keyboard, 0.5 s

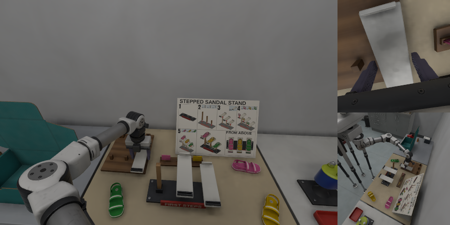R -139 625 542, 1 100 -1, 100 -1 -8, 69. Base. Camera 672, 0 56 83, 100 0 0

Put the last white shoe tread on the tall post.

> r1 x50
